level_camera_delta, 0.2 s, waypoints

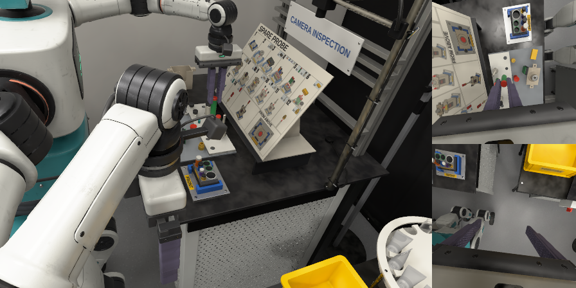R -53 429 283, 0 100 0, 36 0 -93, 128. L 41 486 829, 1 100 0, -94 1 -35, 17. Base. Camera 653, 6 63 78, 100 -9 0

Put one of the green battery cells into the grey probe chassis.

R500500500 L497496444500500500491 B500500500
